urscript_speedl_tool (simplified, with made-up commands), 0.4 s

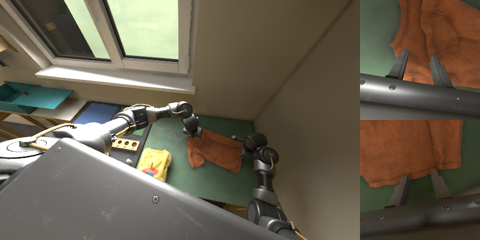R 389 730 292, 12 99 12, 39 -16 91, 40. L 98 711 392, 22 97 12, 92 -16 -35, 42. Base. Head 22 53. Camera 787, 0 80 60, 100 0 0

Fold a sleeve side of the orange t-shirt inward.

right: speedl(in_tool([-0.004, -0.030, -0.034, -0.04, -0.02, -0.01]), a=5)
right: rq_move(162)
left: speedl(in_tool([-0.058, 0.023, -0.037, -0.14, -0.01, 0.62]), a=5)
left: rq_move(158)
set_base([0.000, 0.000, 0.000])
set_head([0.00, 0.00])
